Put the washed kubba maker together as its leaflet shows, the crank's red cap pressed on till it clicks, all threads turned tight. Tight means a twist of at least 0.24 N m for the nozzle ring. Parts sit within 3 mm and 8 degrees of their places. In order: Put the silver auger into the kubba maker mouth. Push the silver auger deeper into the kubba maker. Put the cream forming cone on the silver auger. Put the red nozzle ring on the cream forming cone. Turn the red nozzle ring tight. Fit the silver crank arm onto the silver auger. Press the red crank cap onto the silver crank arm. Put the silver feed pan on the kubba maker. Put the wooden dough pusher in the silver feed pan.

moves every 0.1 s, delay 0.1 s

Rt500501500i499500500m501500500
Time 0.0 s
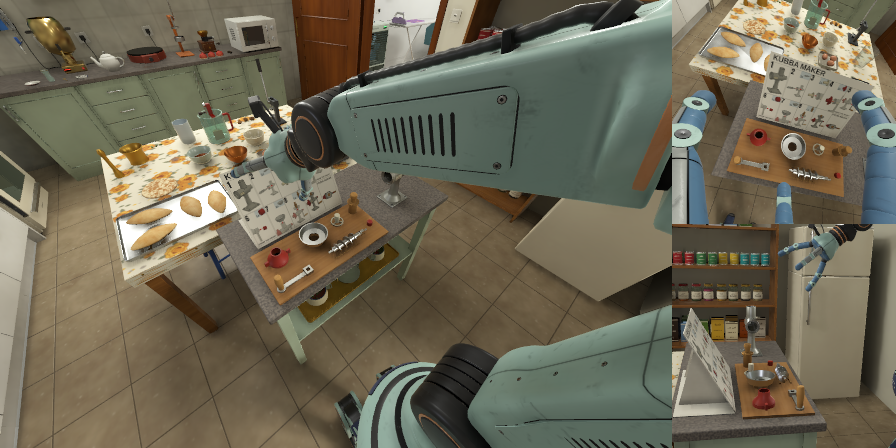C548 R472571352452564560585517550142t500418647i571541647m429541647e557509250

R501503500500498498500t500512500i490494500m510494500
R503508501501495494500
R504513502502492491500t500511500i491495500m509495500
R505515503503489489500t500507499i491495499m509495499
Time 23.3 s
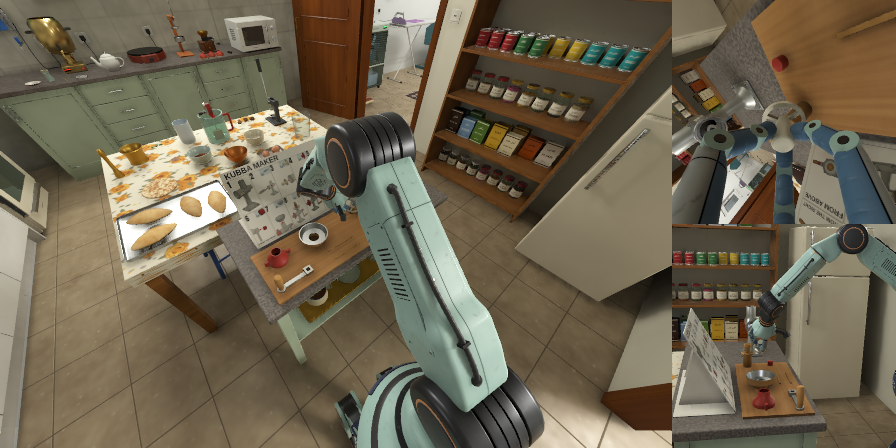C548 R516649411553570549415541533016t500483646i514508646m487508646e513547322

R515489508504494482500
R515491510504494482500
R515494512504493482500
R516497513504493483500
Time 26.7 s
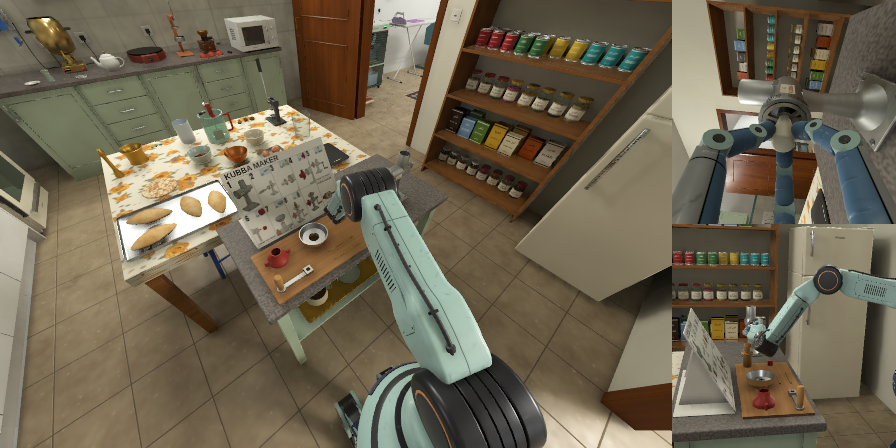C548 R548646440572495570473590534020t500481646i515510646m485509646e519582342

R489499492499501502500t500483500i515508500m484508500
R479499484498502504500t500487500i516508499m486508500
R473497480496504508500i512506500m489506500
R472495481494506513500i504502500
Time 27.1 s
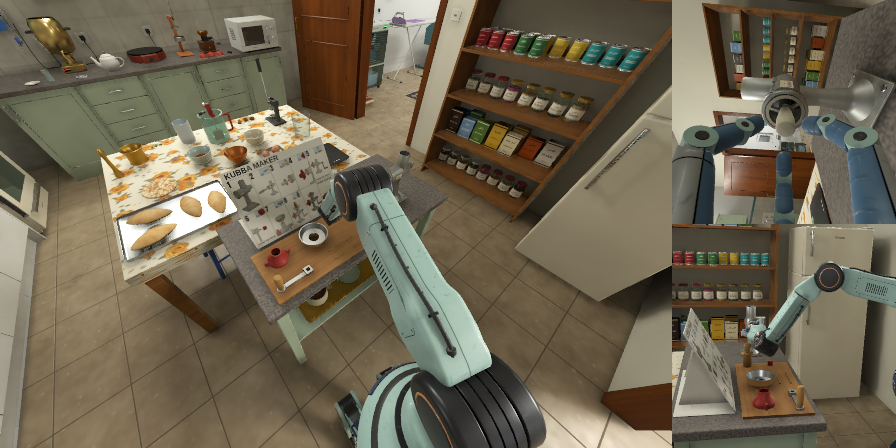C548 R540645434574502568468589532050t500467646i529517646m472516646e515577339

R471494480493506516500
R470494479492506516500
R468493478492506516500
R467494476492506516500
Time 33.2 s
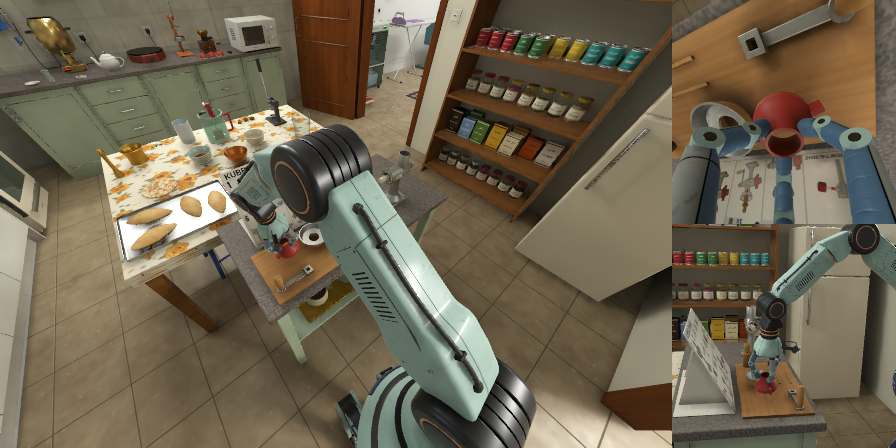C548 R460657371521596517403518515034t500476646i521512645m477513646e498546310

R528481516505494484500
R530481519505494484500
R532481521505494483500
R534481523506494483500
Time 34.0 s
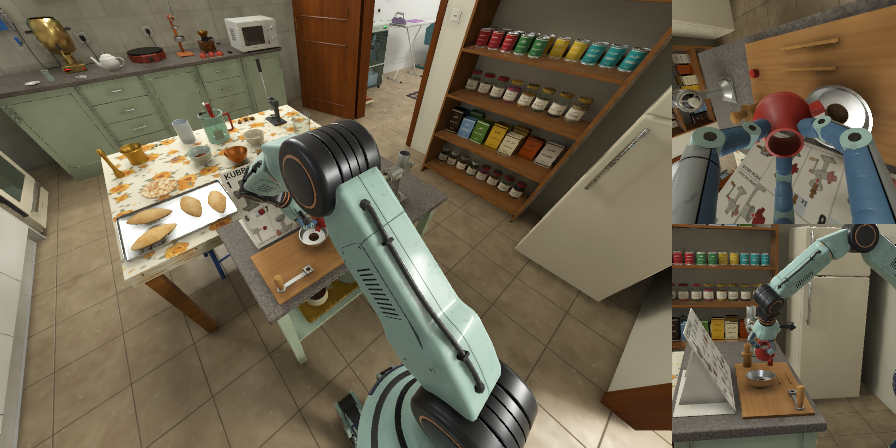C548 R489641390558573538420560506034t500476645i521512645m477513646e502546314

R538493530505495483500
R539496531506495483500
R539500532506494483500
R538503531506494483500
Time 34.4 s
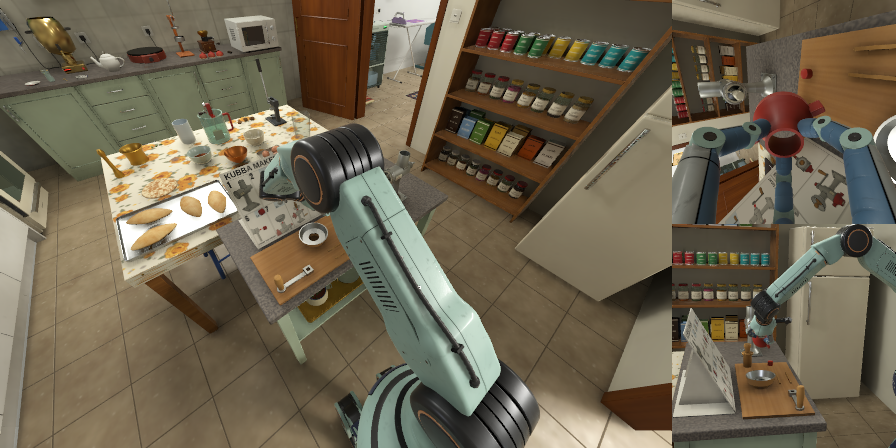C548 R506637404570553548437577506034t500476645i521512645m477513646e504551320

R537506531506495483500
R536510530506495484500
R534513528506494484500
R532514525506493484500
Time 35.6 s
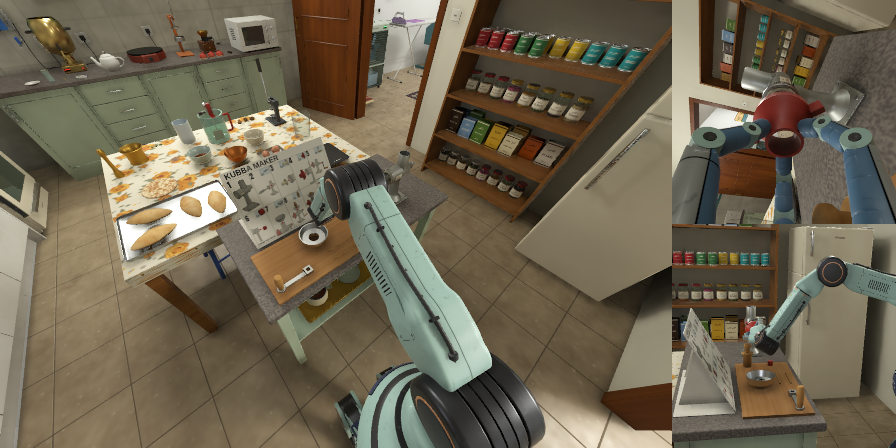C548 R536646430574506567479597514034t500476645i521512645m477513646e512575337

hold
R507500505500500499500
R514500510501501498500
R517500512
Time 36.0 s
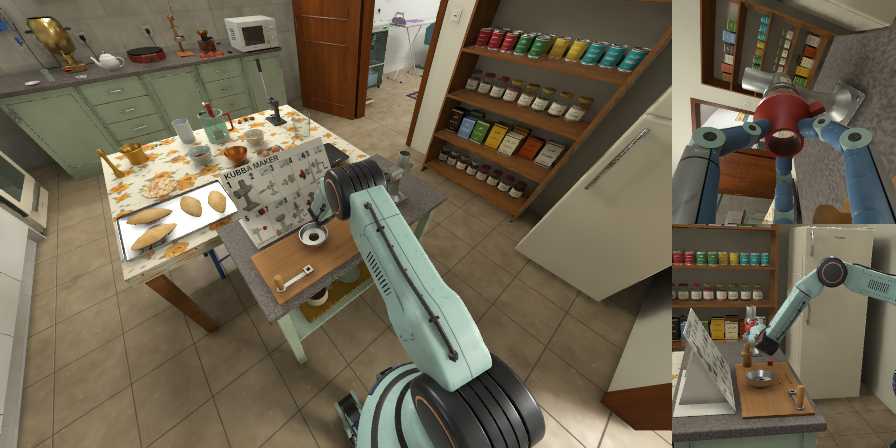C548 R538645431574504567481597515034t500476645i521512645m477513646e513576338

R517500513
R515499512502500502500
R513500510504500504500
R507500506508499507500i476486486m526483484
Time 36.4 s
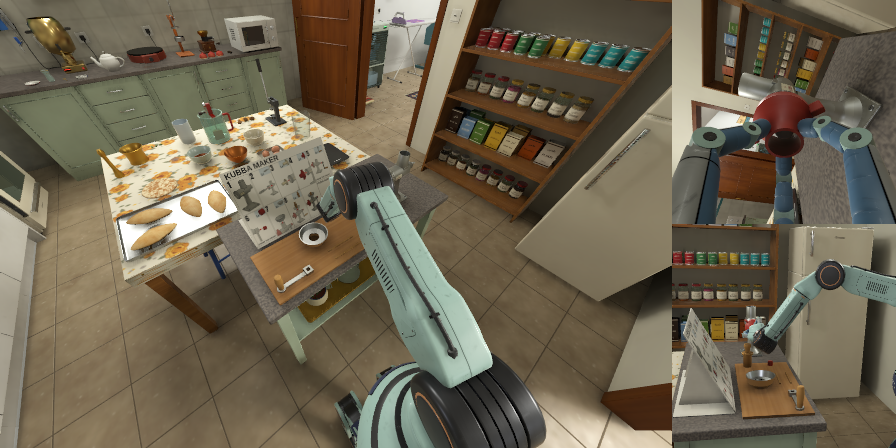C548 R545645436575504566479596518034t500476645i521512645m477513646e517578340

R503500502513500509500
R502500501515500511500
R501500501515500512500
R501500501515500512500
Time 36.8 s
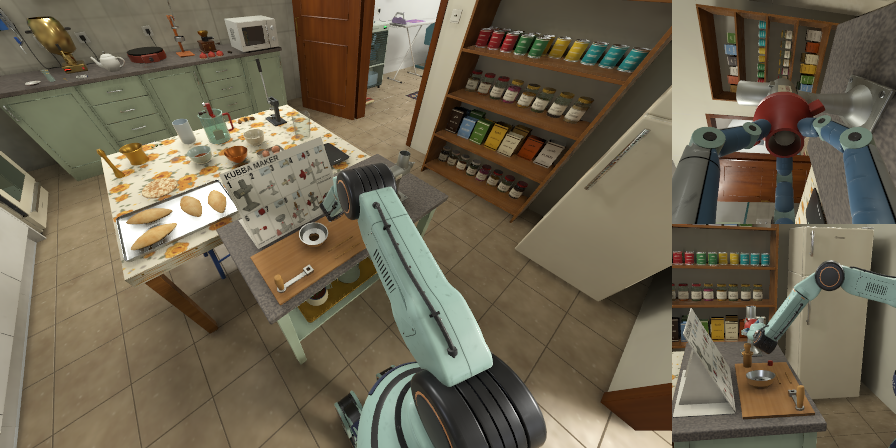C548 R546646437574502567466587535033t500477645i521512645m478514646e518579341

R501500501515500512500
R501500501514500511500
R501500501514500511500i474488486m524482485
R501500501513500510500
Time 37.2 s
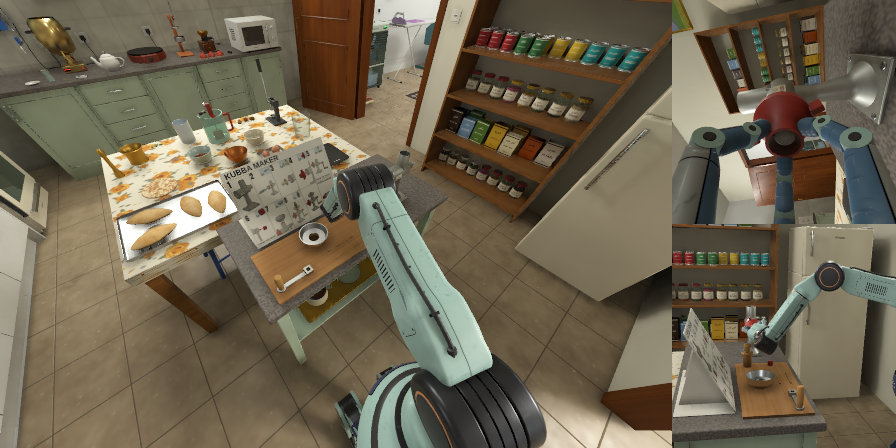C548 R546646437574500568452571551033t500476645i522512645m478513645e518580341

R502500501511500509500
R501499501506500505500
R501499501502500502500
hold
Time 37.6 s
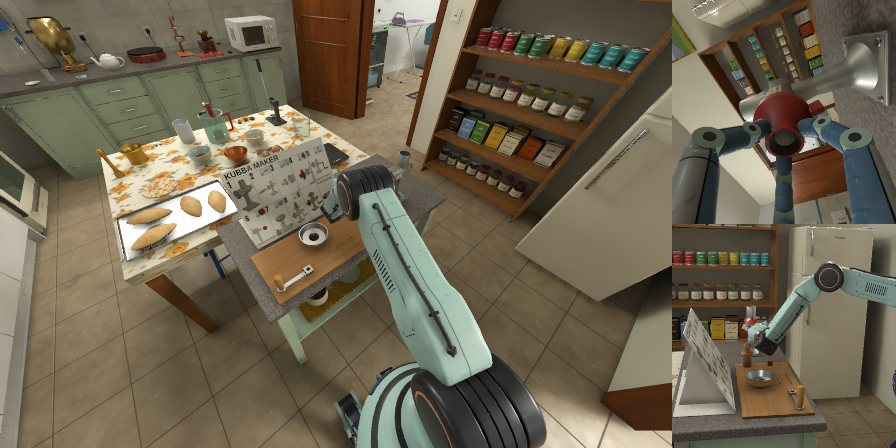C548 R546646437573499568446559560033t500476645i521512645m478513645e518580341

hold
R500499500t500510496i487493494m513490494
R499499501t500499500i499500500m501500500
R497494507502501502500t500498500i502501500m498501500
R496490513504503503500t500496500i503502500m496502500
R494487517504503503500t500490500i507506500m490505501
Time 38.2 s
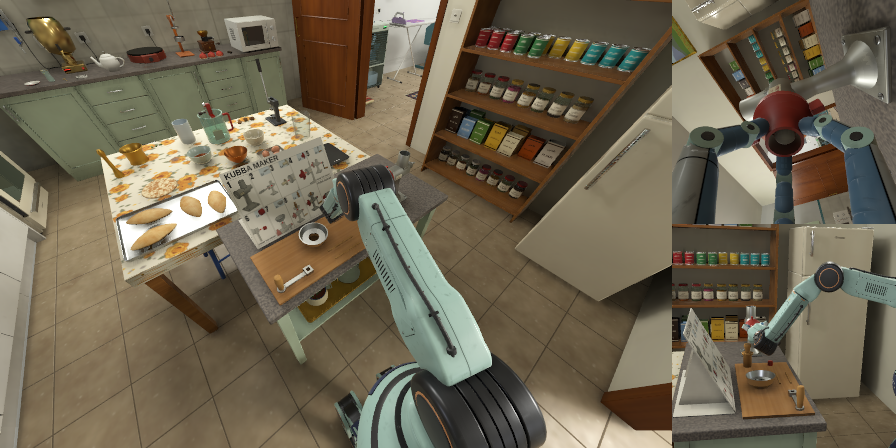C548 R545645439574500567445557561040t500473646i528513647m477513646e517581341

R493486517504502503500t500475500i515512499m480511501
R493486516505502503500t500466501i527518498m472516501
R494488514504503503500t500470500i532520497m472517500
R501489512t500482500i519511499
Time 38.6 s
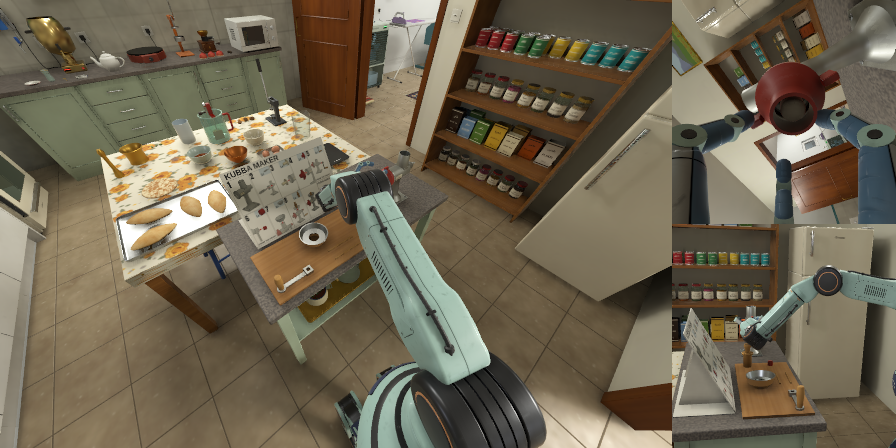C548 R542639445577499563446550567092t500445647i548528647m455526647e516585342

R507488509501500501500t500490500i506503500m490506499
R505484508
R499479507
R498472502
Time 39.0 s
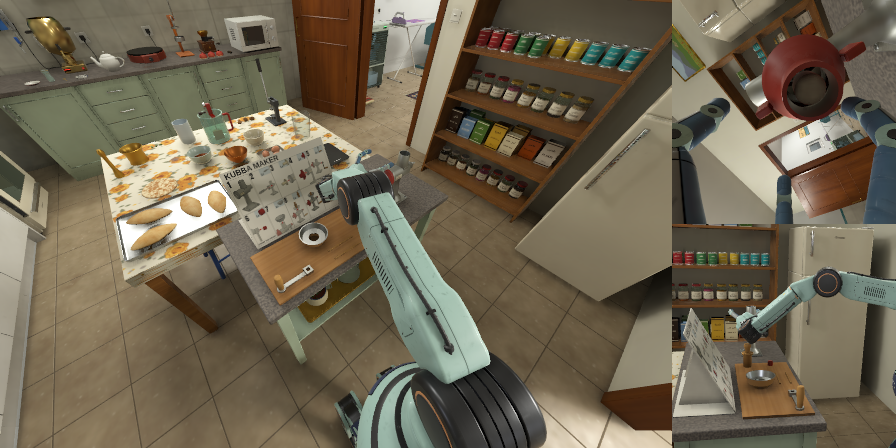C548 R544633449578500562445548568122t500431647i560535646m441534647e518583342

R502466496
R511467487t500501500m499500500
R518474478
R522486472
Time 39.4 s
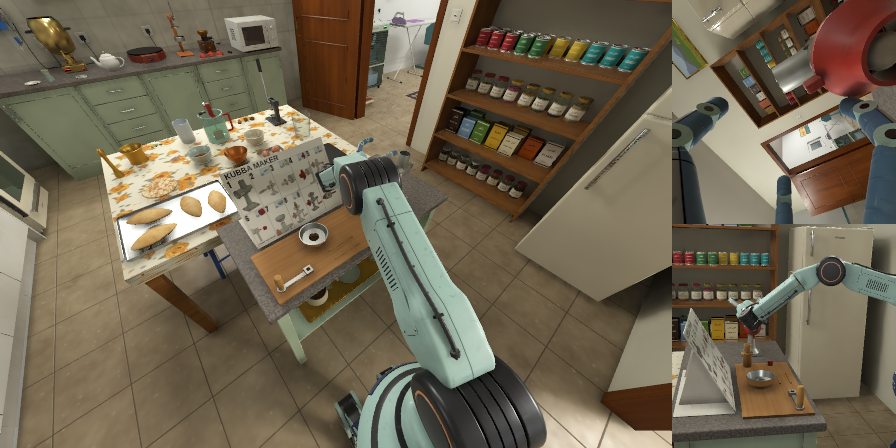C548 R545621447578500563445548568122t500431647i560535646m441534647e519572339

R524499470
R522514473
R519525477i500498500
R511534487i501498500
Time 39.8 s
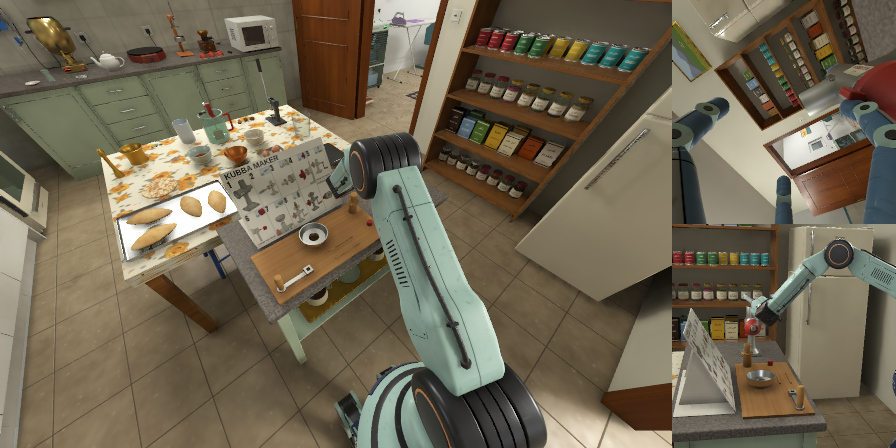C548 R556621434577499563445548568121t500432647i558535647m441534647e524560335

R503538498i502498500
R494537510
R486531519i503500500
R480519526
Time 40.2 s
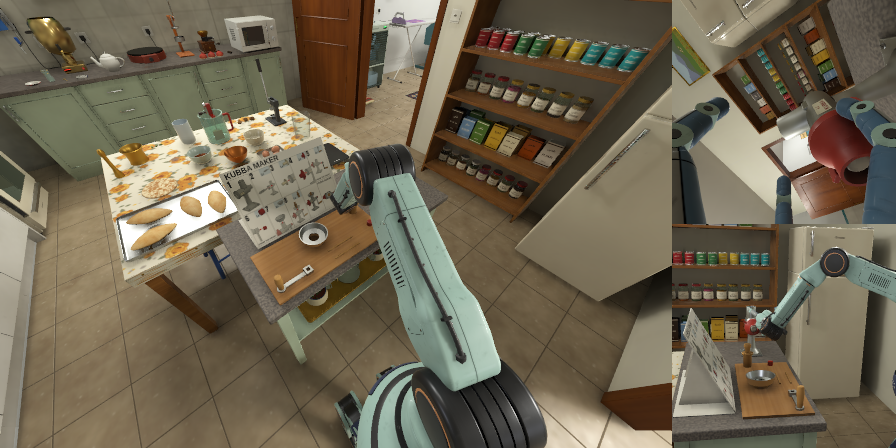C548 R556636435578499563445548568120t500432647i558532647m441534647e522574340

R477507530i503502500
R477492530i502503500
R480479526i500504500
R486468517
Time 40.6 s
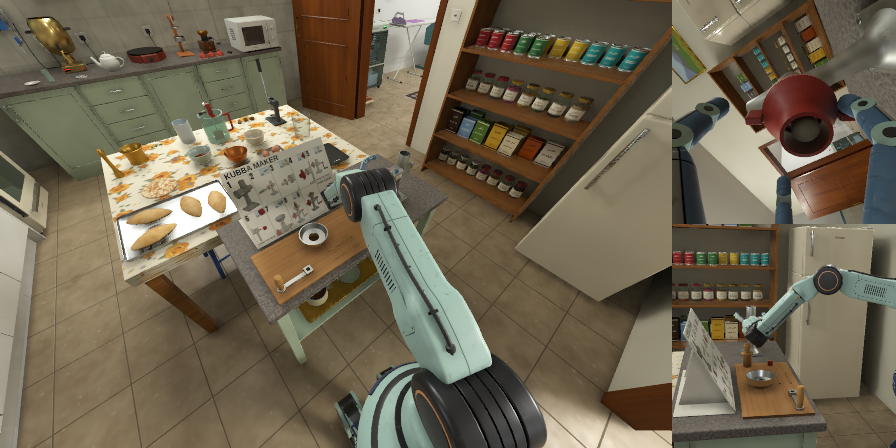C548 R546637447578500562446549569123t500432647i563533647m441534647e519584342

R494463507i497503500
R503462496i496502500
R511467485i495500500
R519476476i495498500
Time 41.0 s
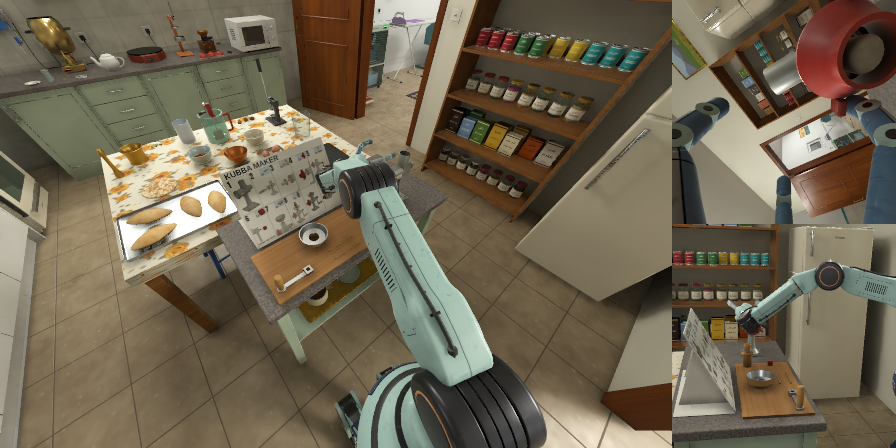C548 R545622448578500563445549568124t500432647i563538646m441534647e520571339

R523488471i495497501
R525502470i497496501
R523515473i498496501
R517528480i500496500
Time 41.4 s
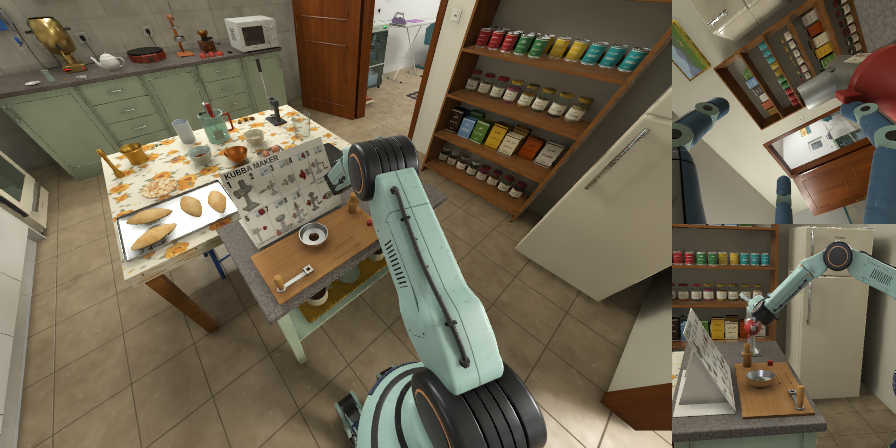C548 R555619437577499563445548568120t500432647i557536647m441534647e524560335

R510536489i502497500
R501538501
R493536511i504499500
R485528520i504500500
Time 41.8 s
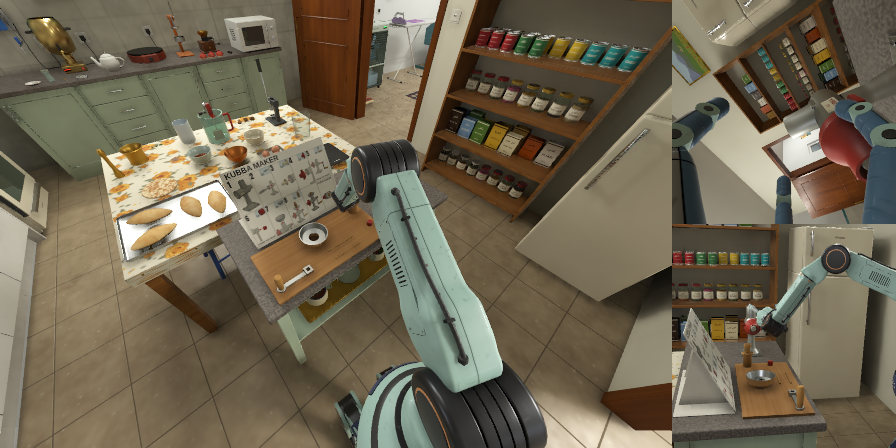C548 R558631433578499563445548568118t500432647i556532647m441534647e524566338

R479518527i504502499
R476504531i503503499
R477490530i502504499
R481476524i501504500
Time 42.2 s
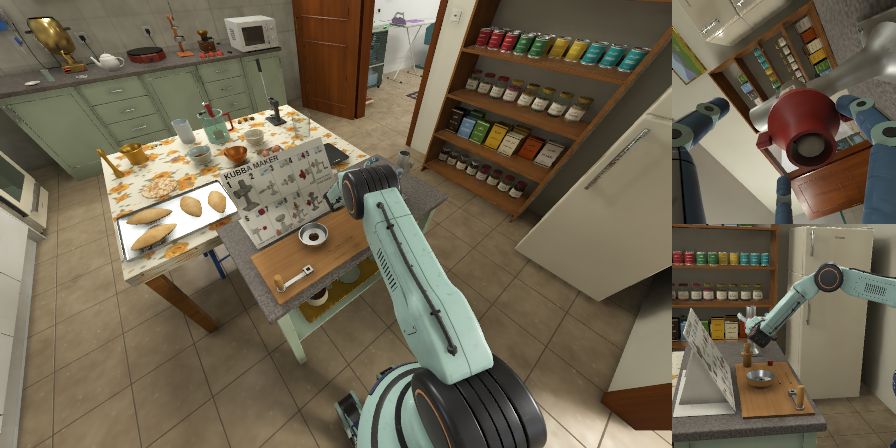C548 R549639445578500562446549569121t500432647i561532646m441534647e519584342

R487467516i499504500
R496463505i497503500
R504462494i495502501
R513468483
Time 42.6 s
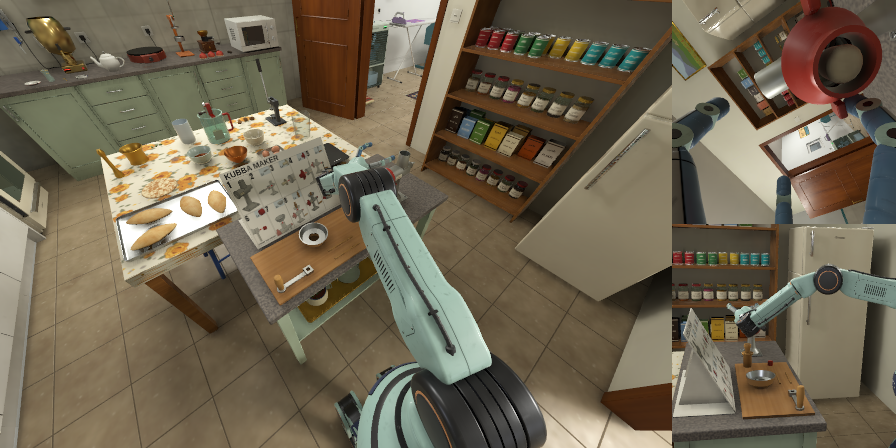C548 R545625450578500562445549568124t500432647i563537646m441534647e519576340

R520477475i495498501
R524491471i495497501
R525504470i496495501
R521519474
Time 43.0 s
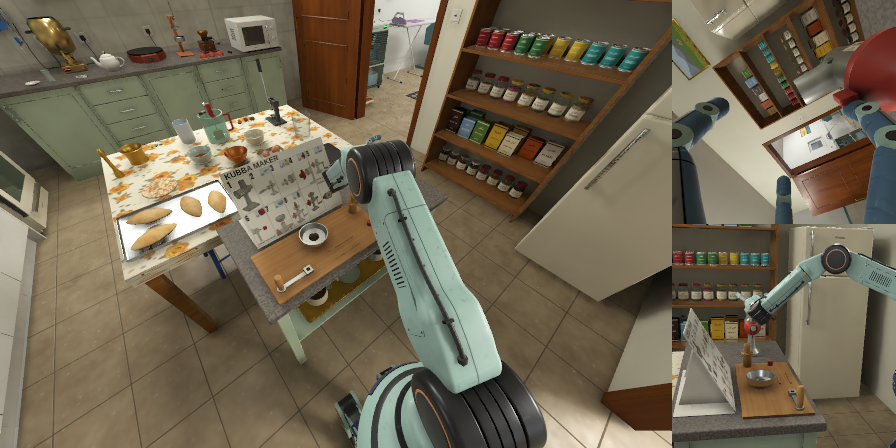C548 R553617440577500563445548568122t500432647i558538646m441534647e524560335

R516529481i500496500
R509536492i502497500
R501538502i503498500
R491535513i504499500
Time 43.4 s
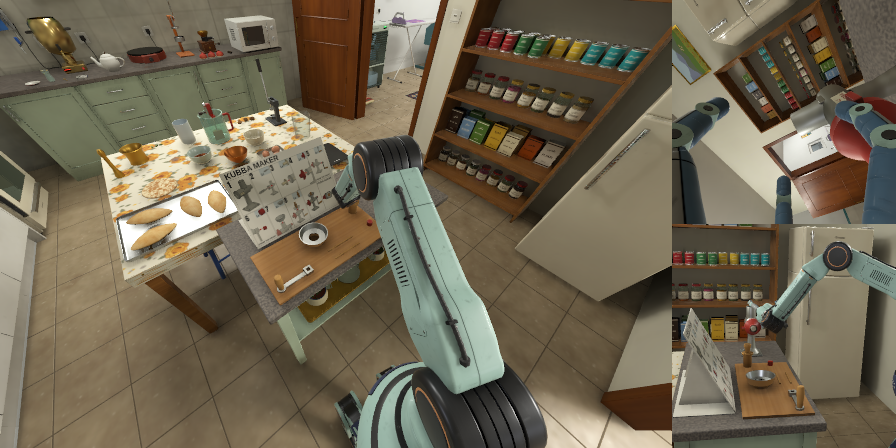C548 R559630434578499563445548568118t500432647i555533647m441534647e524567339

R483528522i504500500
R478515528i504502499
R476501530i503504499
R478487528i502504499
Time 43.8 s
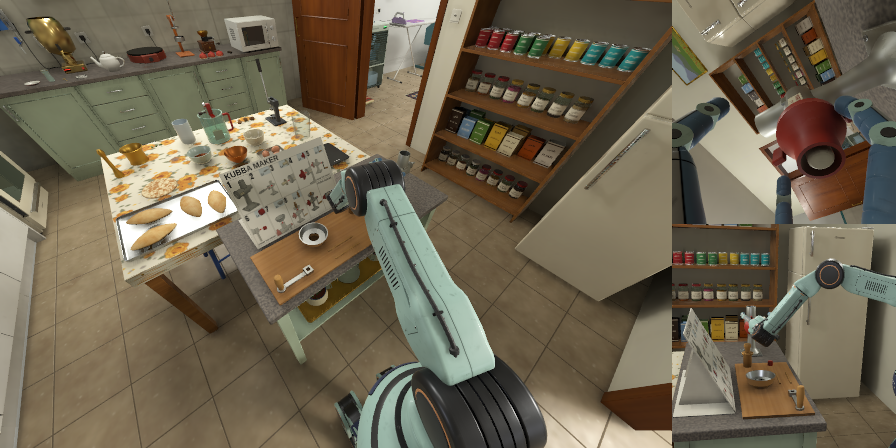C548 R551640443578500562446549569121t500432647i561531647m441534647e520582342

R482477524i500504500
R488475516
R494479507i497503500
R498487502i496502500
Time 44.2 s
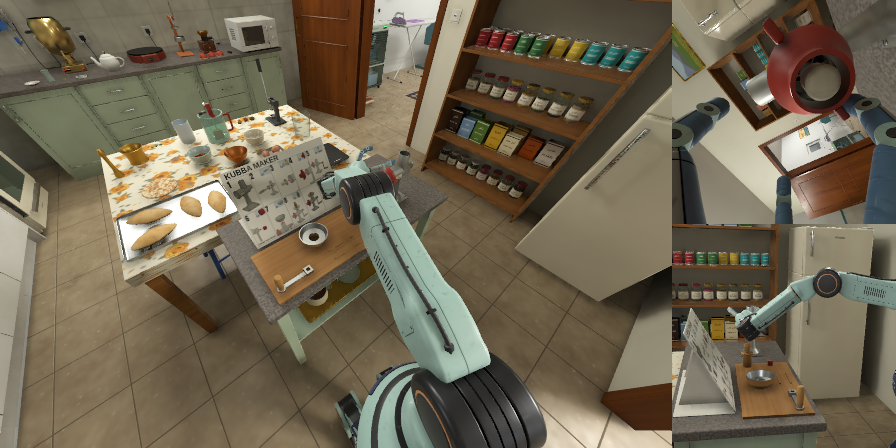C548 R545631451578500562446549568124t500432647i564535646m441534647e519584342

Ri495501501
Ri495499501
hold
Ri495498501
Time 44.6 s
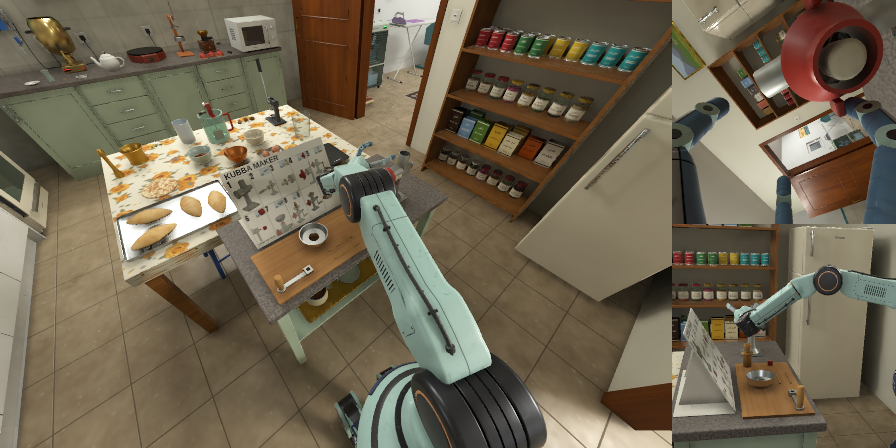C548 R544629451578500563445549568123t500432647i561537646m441534647e519583342

R499498499500500499500i496498501
R499497499i496498501
R499495499i496497501
R500494499
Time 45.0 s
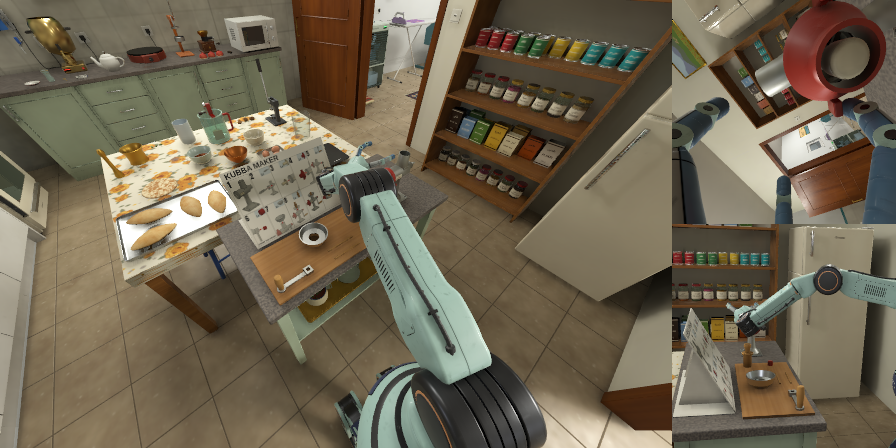C548 R544628451578499563446549568121t500432647i559536647m441534647e519582342

R500494499
R501495499
R501494499i497497500
R501494499
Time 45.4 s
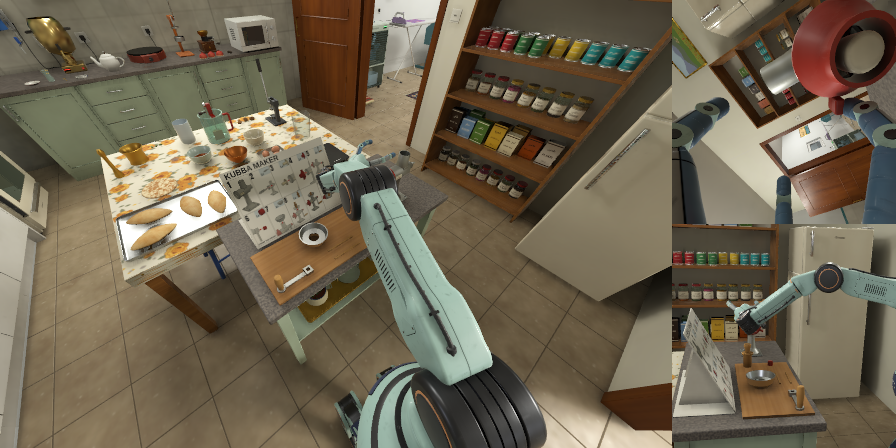C548 R544626451578499563446549568122t500432647i560536646m441534647e519580341

R501494498
R501494497i494495501
R501494497i493493502
R501494497i492492502
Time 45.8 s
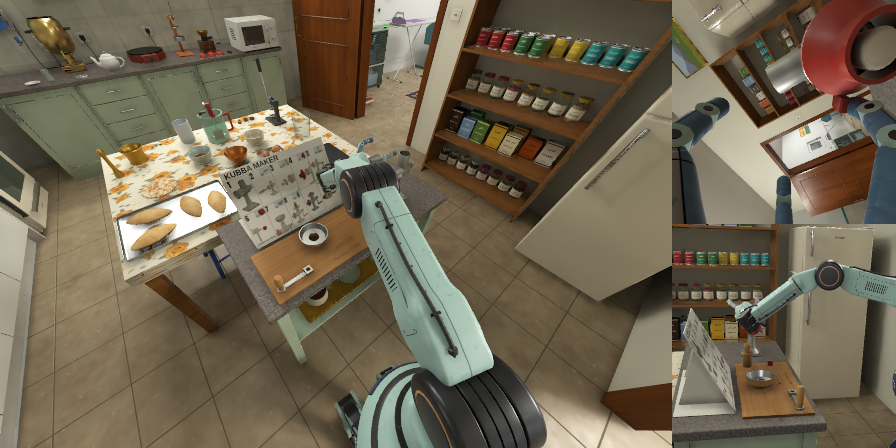C548 R545624450578499563446549568124t500432647i563538645m441534647e519578340

R502494497i491491502
R502493496i490490502
R502493496i490489503
R502493496i489488503
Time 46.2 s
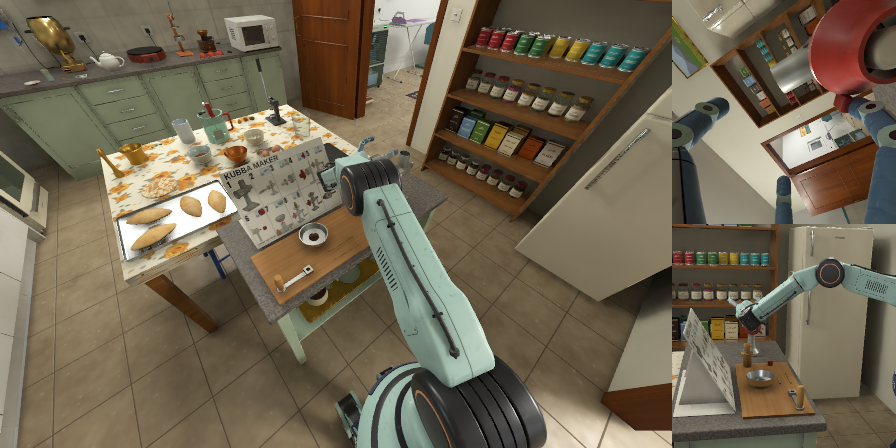C549 R546622449578499563446549568125t500432647i563539645m441534647e520576340

R502494495i488486503
R503493495i487485503
R500499500500500500500i486483503
Ri485482503
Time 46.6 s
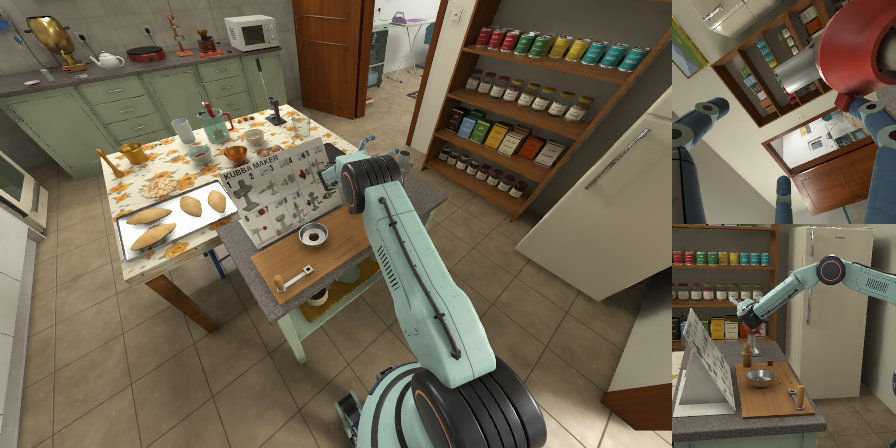C549 R546621449578499563445548569125t500432647i564539645m441534647e520574339

hold
Ri486486502
hold
hold
R497499498499500499500t500507500i494495502m507496500
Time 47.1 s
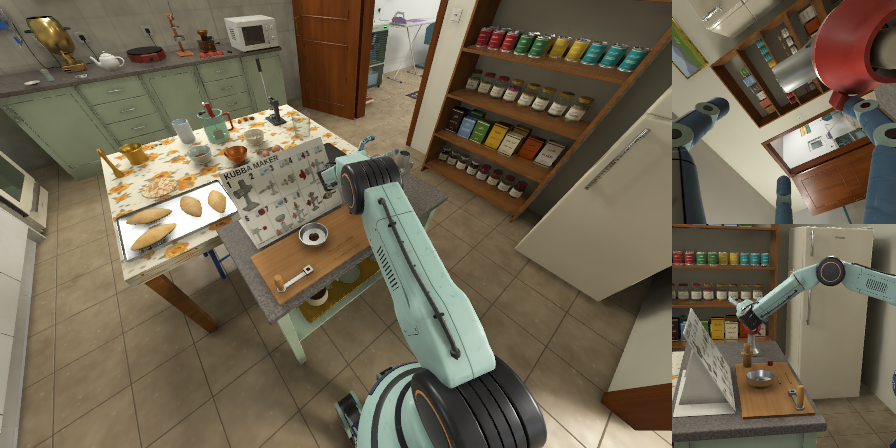C549 R546622449578499563445548568122t500432647i561535646m441534647e520575340

R493501496t500511500i498499501m510494500
R486506491497499500500i499500500m510494500
R479511486494498502500t500507500i501500500m510494500
R477512482491495504500t500504500m511494500
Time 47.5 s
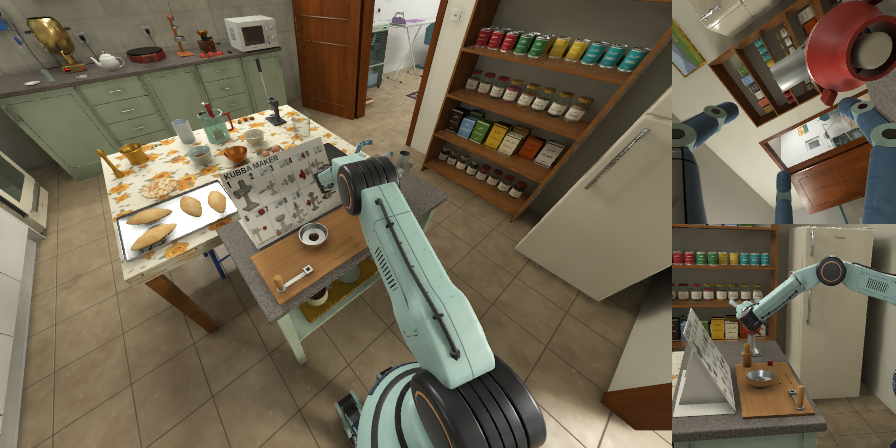C548 R540624446576502564444550565106t500442647i559534647m451528647e517573338

R479511479488493506500t500504500m511494500
R480509476486492507500t500504500m511494500
R479509474485492508500t500506500i501501500m510494500
R477508473485493508500t500506500m510494500
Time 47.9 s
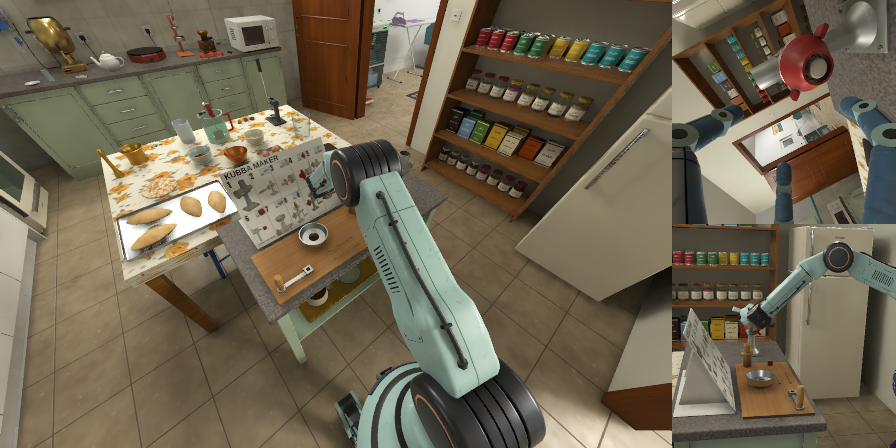C548 R530629436567522571432556547094t500447647i561535647m463521647e515559331

R475507471485493508500t500506500m510494500
R473507469485492509500t500505500m509495500
R472506468485492509500t500511500i501500500m505498500
R471505466485493509500t500512500m503498500
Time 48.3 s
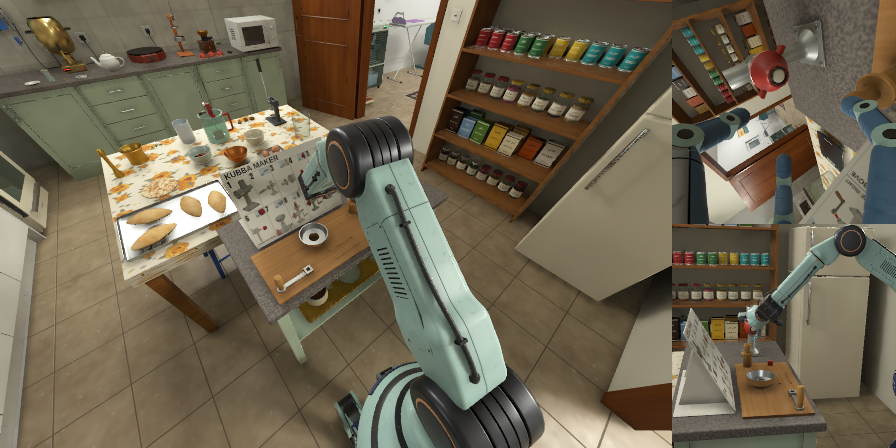C548 R519633423555545571421555527082t500455647i561535647m474515647e514546322

R470505465485493509500t500512500
R469504464485492509500t500509500
R469504463486492509500t500505498i490495501m509495497
R469503462486493510500t500505500i497499500m501500500
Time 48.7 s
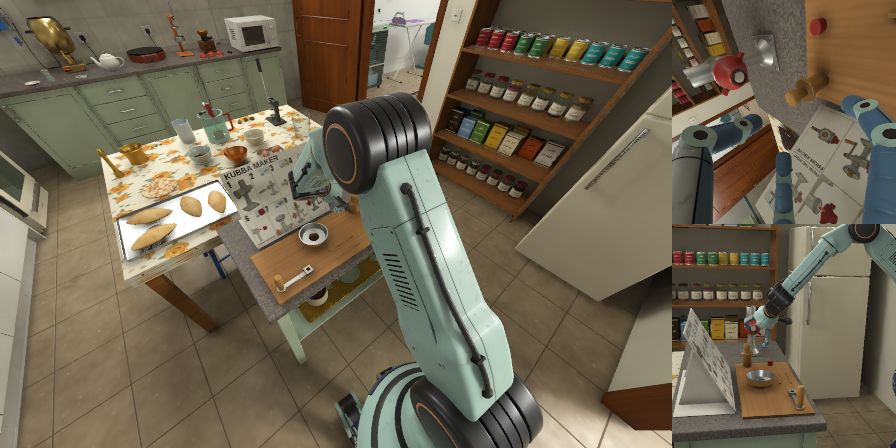C548 R507635409542563566413549508073t500467647i562535647m475514647e514538314

R468503462485493510500i491495499
R469503462486492510500i492496499
R468503461486492510500i491495499
R469503460486492510500i490494500
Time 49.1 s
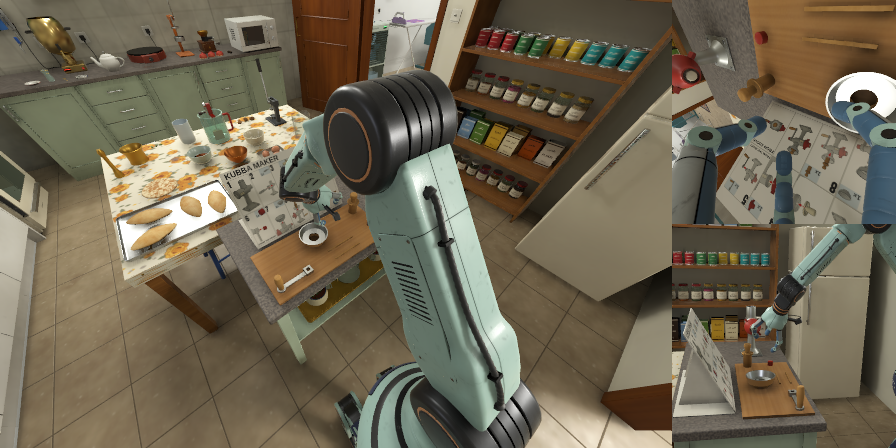C548 R491638389523582553407534487061t500471647i550529647m476514647e516529303

R469504460486492510500i490494500
R471504461486492510500i489494500
R471504461486492511500i490494500
R473506461486492511500i490494500
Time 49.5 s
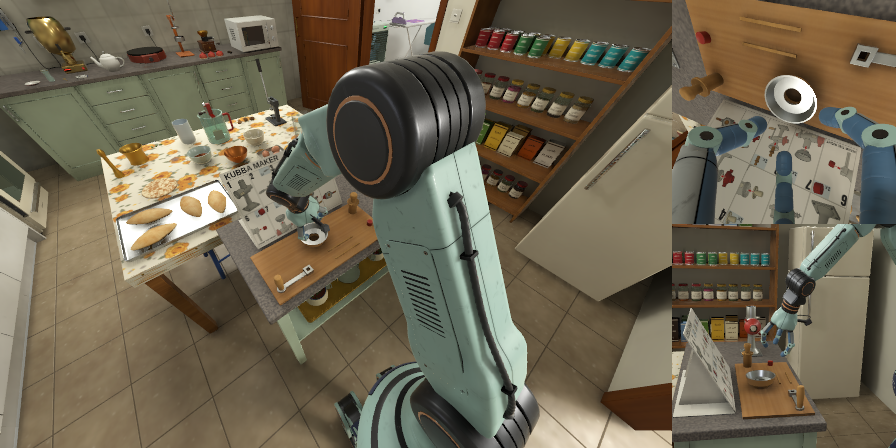C548 R478640371504593537406516470052t500471647i539523647m476514647e518524297

R474507462487492511500i490494500
R475508463487492511500i490494500
R478508465487492511500t500504499i496497499m505497499
R480510467487491511500t500512496i488493496m514492494
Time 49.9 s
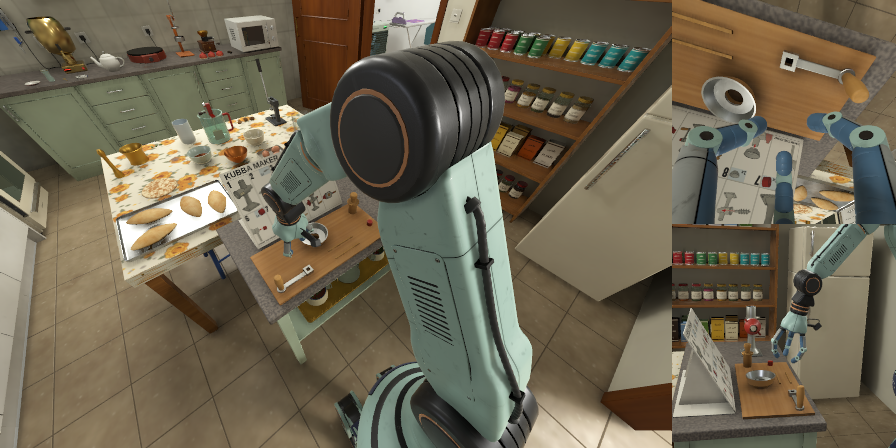C548 R467643354486597518409495458043t500472647i528516647m476514646e518523295

R482511469487491511500t500502499i498499499m502499499
R485513473488492510500t500496501i498499501m495503501
R486514476490493509500i501501502m491505503
R490515481492494507500
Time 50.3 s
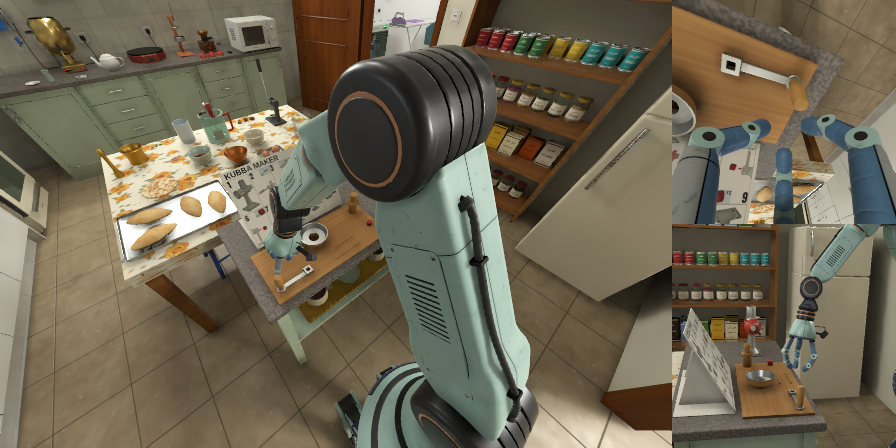C548 R459648341471596500417475450039t500473646i525515646m478513646e517524297

R494515486495496505500
R497509493
hold
hold
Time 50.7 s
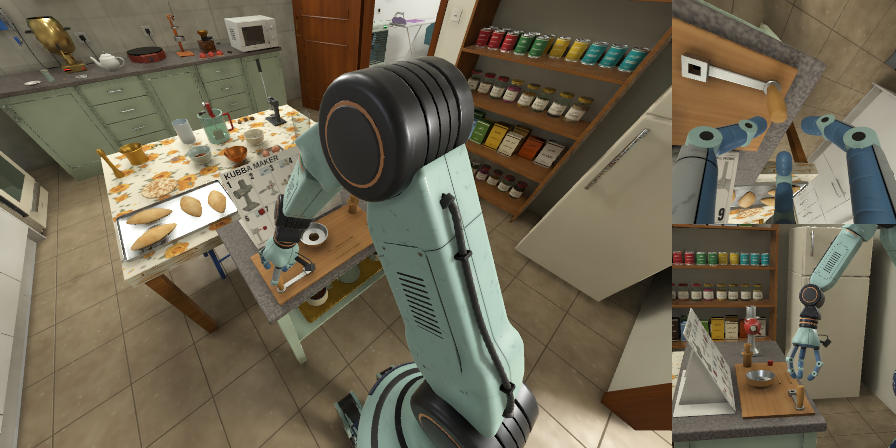C548 R457652337467594494420469448041t500472647i525514646m476514646e515526299

R500500500
R500502500
R499511500499499501500
R499522500
R500528501
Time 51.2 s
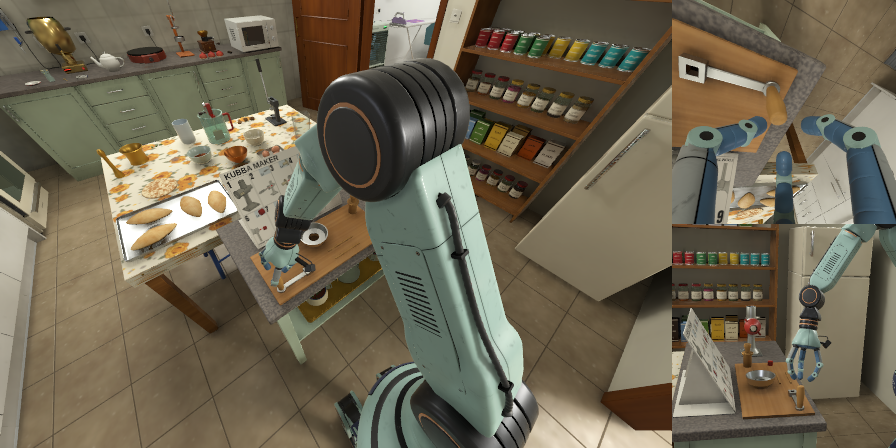C548 R457656337466594493421468448041t500472647i525514646m476514646e513529302

R500530501
R500525500
R500518499
R500509499
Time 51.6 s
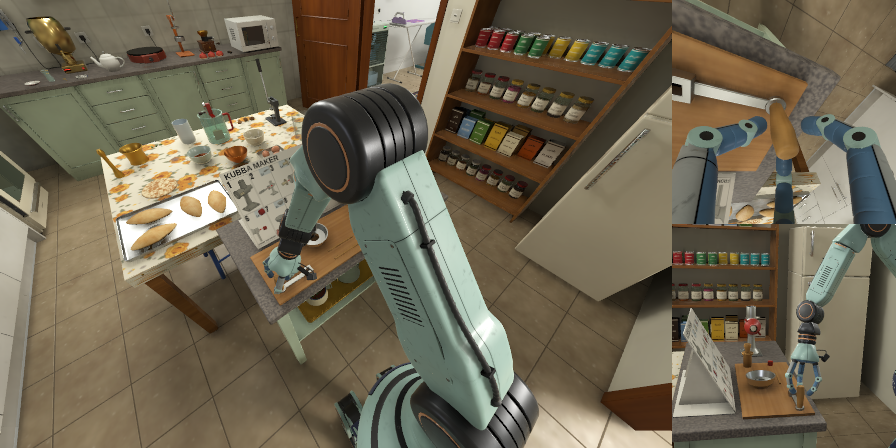C548 R457666337466594493421467448041t500472647i525514646m476514646e510534306

R500503500
hold
hold
Rt500505500i496498500m504498500
hold
